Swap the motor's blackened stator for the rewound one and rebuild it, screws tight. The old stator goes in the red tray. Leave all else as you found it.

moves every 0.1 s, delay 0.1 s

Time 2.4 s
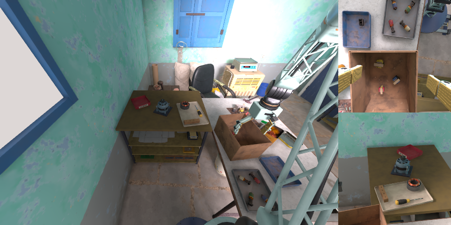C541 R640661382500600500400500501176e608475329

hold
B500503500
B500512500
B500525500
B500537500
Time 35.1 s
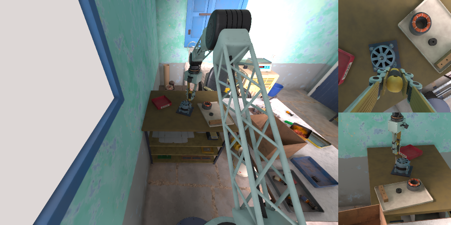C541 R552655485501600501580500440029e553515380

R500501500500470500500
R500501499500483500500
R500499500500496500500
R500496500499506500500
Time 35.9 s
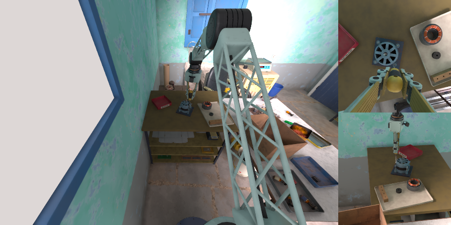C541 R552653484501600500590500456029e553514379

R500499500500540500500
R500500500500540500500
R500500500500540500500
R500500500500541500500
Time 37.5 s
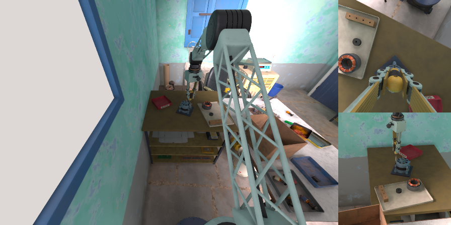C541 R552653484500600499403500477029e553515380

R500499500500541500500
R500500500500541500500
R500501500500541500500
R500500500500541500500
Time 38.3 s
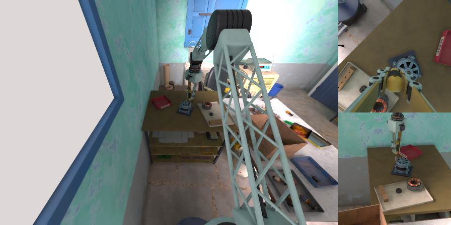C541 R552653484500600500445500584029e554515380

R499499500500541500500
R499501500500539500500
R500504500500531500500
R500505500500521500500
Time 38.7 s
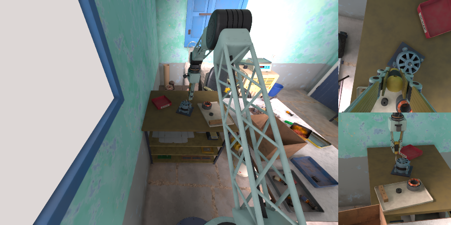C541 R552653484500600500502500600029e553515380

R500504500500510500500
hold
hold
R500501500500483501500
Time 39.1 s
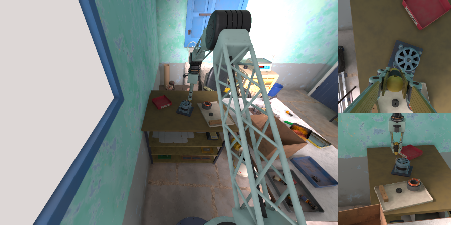C541 R552655485500600500522500598029e553515380

R500501500500466500500
R500501500500459500500
R500501500500459500500
R500501500500459500500
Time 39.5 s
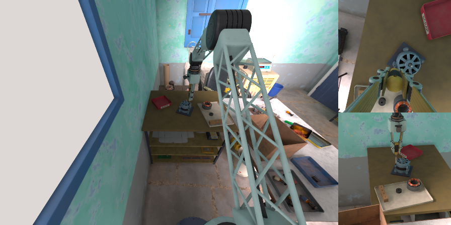C541 R552655484500600500482500598029e553515380

R500501500500459500500
R500501500500459500500
R500501500499459500500
R500501500499460500500
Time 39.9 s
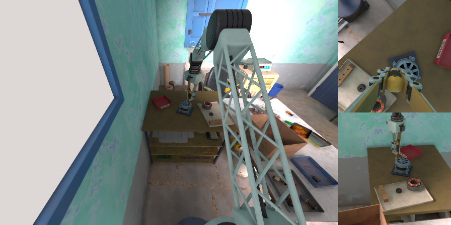C541 R552655484500600500429500570029e553515379

R500501500500460500500
R500501500500459500500
R500501500500459500500
R500501501499460500500
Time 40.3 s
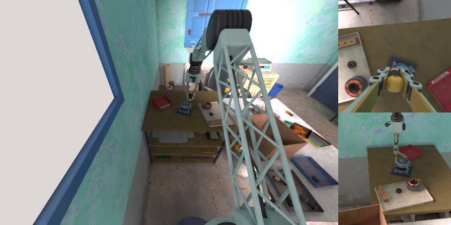C541 R552655485500600501401500517029e553515380

R500501500500460500500
R500501499500460500500
R500501500500459500500
R500501500500459500500
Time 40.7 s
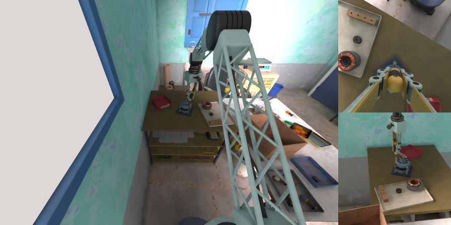C541 R552655485500600500409500458029e553515380

R500501500500460500500
R500501500500459500500
R499501500500459500500
R499501500500460500500
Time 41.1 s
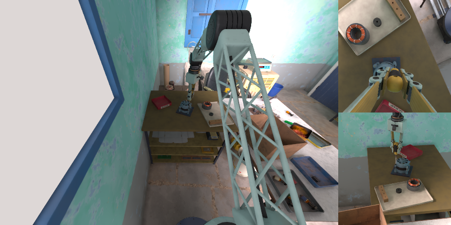C541 R552655485500600500450500413029e553515380

R500501500500460500500
R500501500500459500500
R500501501500459500500
R500501500500460500500
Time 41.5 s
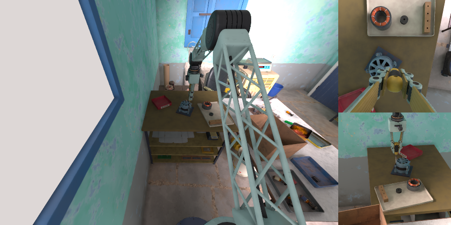C541 R552654485501600500509500400029e553515380

R500501500500460500500
R500501500499459500500
R500501500500459500500
R500501500500460500500
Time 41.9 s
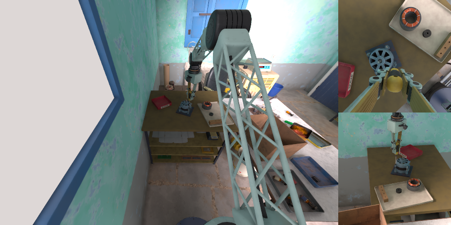C541 R552654485501600500564500423029e553515380

R500501500500460500500
R500501500499463500500
R500501500499475500500
R500501500500488500500
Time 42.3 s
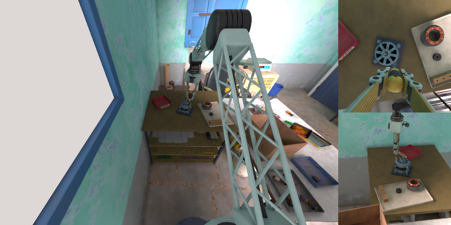C541 R552654485500600500596500472029e553515380

R500498500500500500500
R500496500499511500500
R500495500500525500500
R500496500500536500500
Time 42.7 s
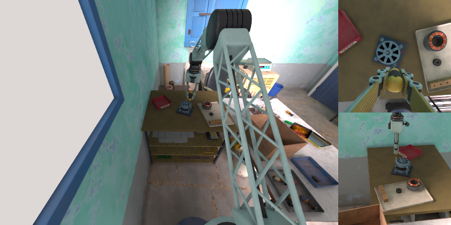C541 R552654484500600500597500475029e553515379

R500498500500540500500
R500499500500541500500
R500500500500541500500
R500500500500540500500
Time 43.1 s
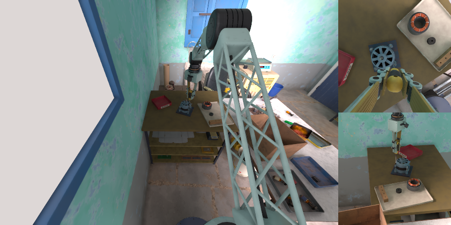C541 R552653484500600500568500427029e553515379

R500500500500540500500
R500500500500541500500
R500500500500541500500
R500500500500541500500
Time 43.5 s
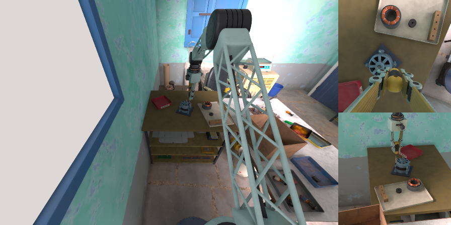C541 R552653485500600500514500401029e553515379

R500500500500541500500
R500500500500540500500
R500500500500540500500
R500500500500541500500
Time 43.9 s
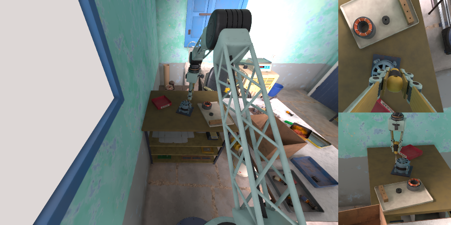C541 R552653485500600500454500411029e553515380

R500500500500541500500
R500500500500541500500
R500500500500541500500
R500500500500541500500
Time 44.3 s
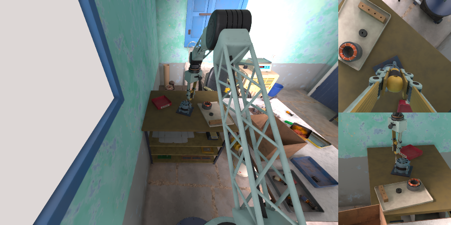C541 R552653485500600500411500454029e553515380

R500500500500540500500
R500500500500540500500
R500499499500541500500
R500500500500541500500
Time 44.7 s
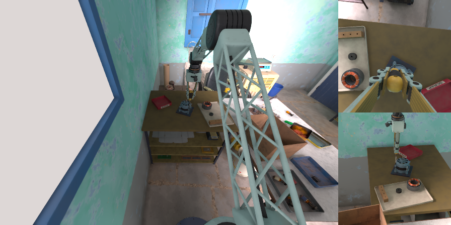C541 R552653485500600500401500513029e553515380

R500500500500541500500
R500500500500541500500
R500500499500540500500
R500500500501540500500
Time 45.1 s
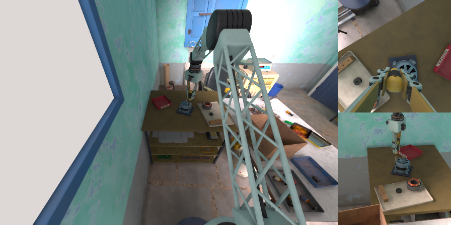C541 R552653484500600500427500568029e553515379

R499500500500541500500
R499499500500541500500
R500500500500541500500
R500502500500536500500
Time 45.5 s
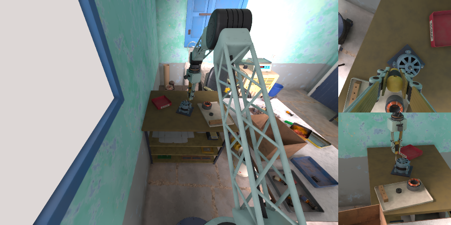C541 R552653484500600500479500598029e553515379

R500505500500527500500
R500505500500516500500
R500502500500507500500
hold
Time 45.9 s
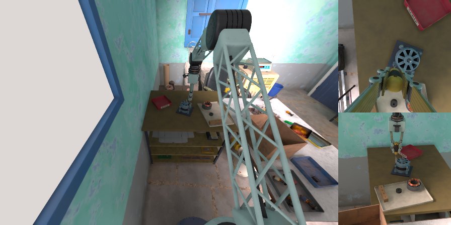C541 R552654484500600500520500598029e553515380

hold
hold
R500501500500483500500
R500501500500466500500
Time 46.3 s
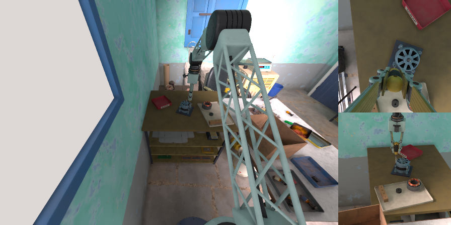C541 R552654485500600500522500598029e553515380

R500502500500459500500
R500501500500458500500
R500501500500458500500
R500501500500459500500
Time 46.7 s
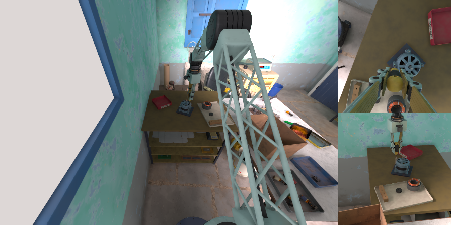C541 R552654484500600500468500595029e553515380

R500501500500459500500
R500502500500459500500
R500502500499459500500
R500501500499459500500
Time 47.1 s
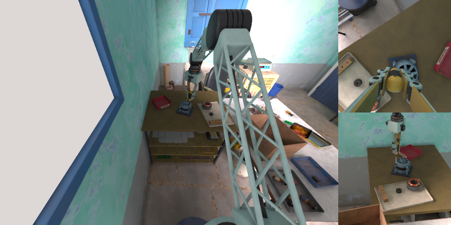C541 R552654484500600500419500559029e553515380

R500501500500459500500
R500501500500459500500
R500502500500459500500
R500502500499459500500
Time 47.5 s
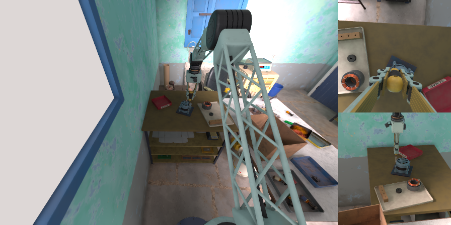C541 R552654485500600500400500502029e553515380

R500501500500460500500
R500501499500460500500
R500501500500459500500
R500501500500459500500
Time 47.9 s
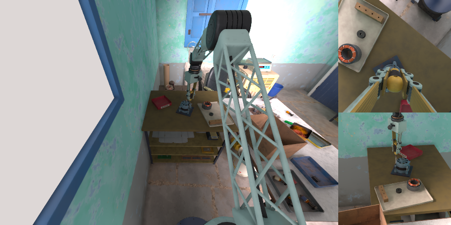C541 R552654485500600500417500444029e553515380

R500501500500459500500
R499501500500460500500
R499501500500460500500
R499501500500459500500
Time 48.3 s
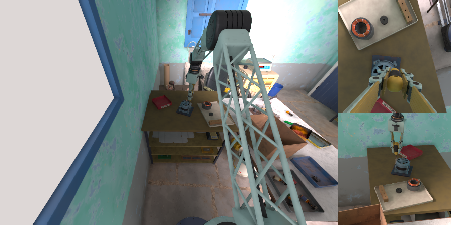C541 R552654485500600500464500407029e553515380

R500501500500459500500
R500501500500460500500
R500501500500460501500
R500501500500459500500
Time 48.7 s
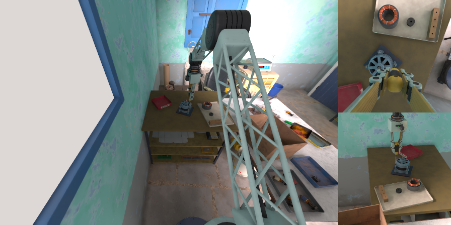C541 R552654485501600500524500403029e553515380

R500501500500459500500
R499501500500460500500
R500501500500460500500
R500501500500459500500
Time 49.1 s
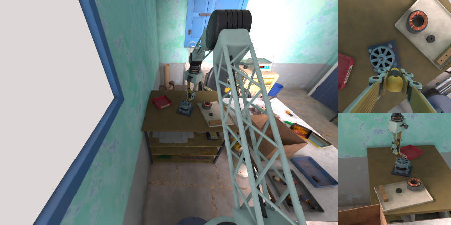C541 R552654485500600500575500434029e553515380

R500501500500463500500
R500501501499475500500
R500501500499488500500
R500498500500500500500
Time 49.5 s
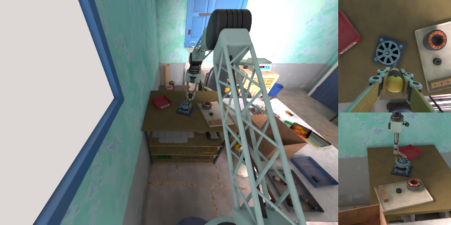C541 R552654485500600500598500479029e553515380

R500496499500511500500
R500495500500525500500
R500497501500536500500
R500498500500541500500
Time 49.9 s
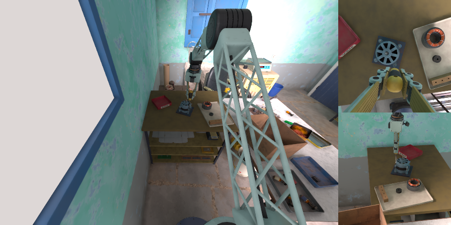C541 R552653484500600500594500465029e553515379

R500499500500541500500
R500500500500540500500
R500500500500540500500
R500500500500541500500
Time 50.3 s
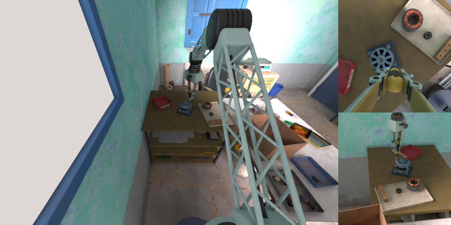C541 R552653485500600500556500417029e553515379

R500500500500541500500
R500500500500540500500
R500500500500541500500
R500500499500541500500
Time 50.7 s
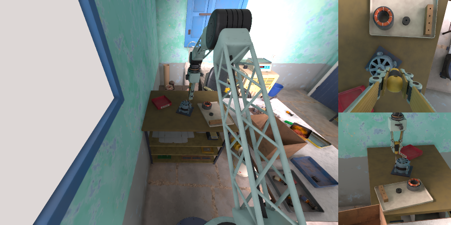C541 R552653485500600500499500400029e553515379

R500500499500541500500
R500500500500541500500
R500500500500540500500
R500500500500540500500
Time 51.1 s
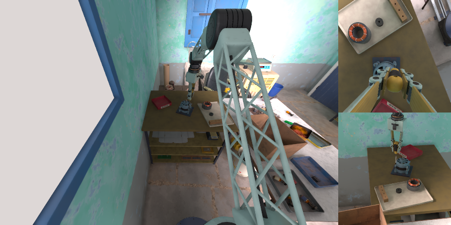C541 R552653484500600500441500419029e553515379

R500500500500541500500
R500499500500541500500
R500500500500541500500
R500500500500541500500
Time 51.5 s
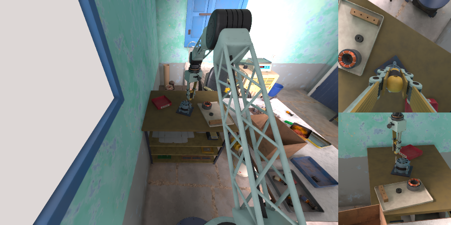C541 R552653484500600500405500468029e553515379

R500500500500540500500
R500500500500541500500
R500500500500541500500
R500500500500541500500
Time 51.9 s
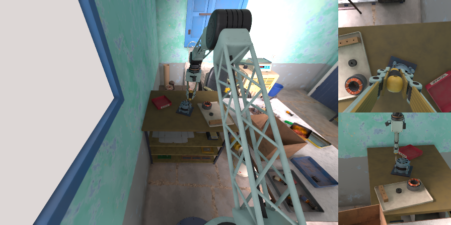C541 R552653484500600500404500528029e553515380

R499500500500541501500
R499500500501540500500
R500500500501540500500
R500500500500541500500
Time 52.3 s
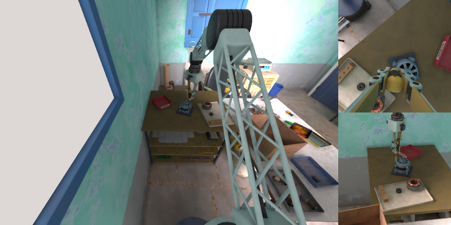C541 R552653485500600500438500578029e553515379

R500499500500541500500
R500500500500541500500
R500501500500536500500
R500505500500527500500
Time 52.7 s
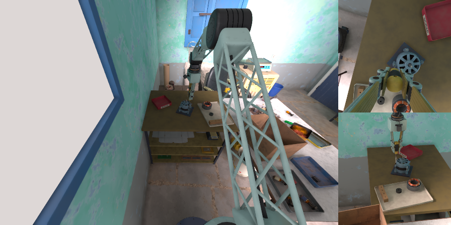C541 R552653484500600500494500600029e553514379

R500506500500516500500
R500503500500507500500
hold
hold
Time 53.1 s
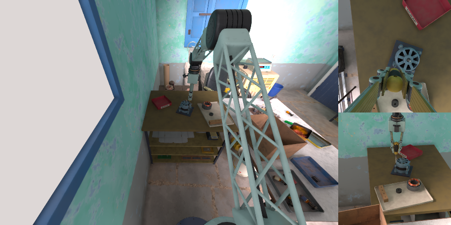C541 R552654485500600501522499598029e553515380

R500501500500482500500
R500501500500465500500
R500501500500459500500
R500501500500459500500
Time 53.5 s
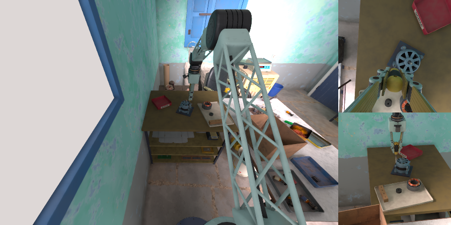C541 R552654485500600500497500600029e553515380

R500501500500459500500
R500501500500459500500
R500501500500458500500
R500501500500458500500
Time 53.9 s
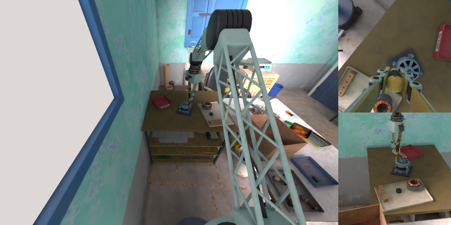C541 R552654484500600500441500581029e553515380

R500501500500459500500
R500501500500460500500
R500501500500459500500
R500501500500459500500
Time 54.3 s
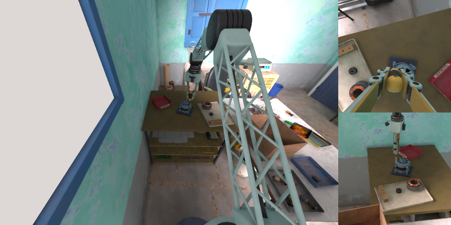C541 R552654484500600500405500532029e553515380

R500502500499459500500
R500501500500459500500
R500501500500460500500
R500501500500460500500
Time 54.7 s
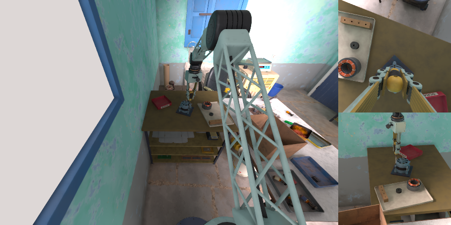C541 R552654484500600500404500471029e554515380

R499501500500459500500
R499502500500459500500
R499501500500459500500
R500501500500459500500
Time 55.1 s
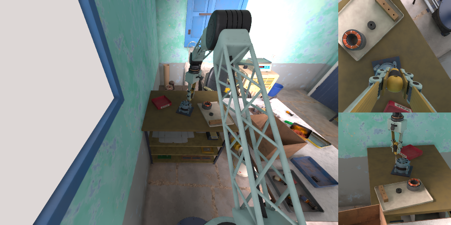C541 R552654485500600500438500422029e553515380

R500501500500459500500
R500501500500460500500
R500501500500460500500
R500501500499459500500
